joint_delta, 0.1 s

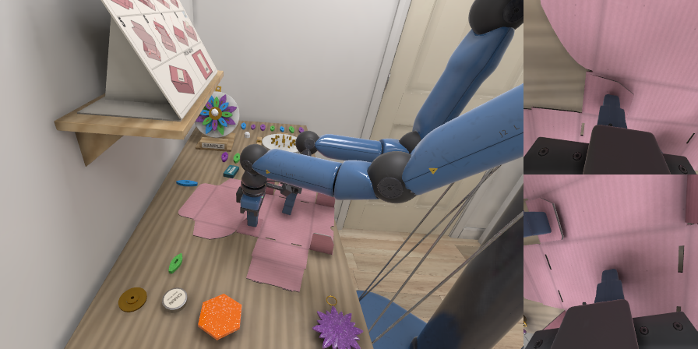R joints -6 4 89 21 -83 8, 483 -89 16, 13 38 -92, -2 -92 -38, 0. L joints -21 33 51 5 -82 18, 577 2 22, -1 -9 -100, -4 -100 9, 0. Torso joints 717. Base. Camera 466 616 576, 13 -84 -53, -98 -20 7

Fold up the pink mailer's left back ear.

R495501470496522497501 L498502493498504501500 T499
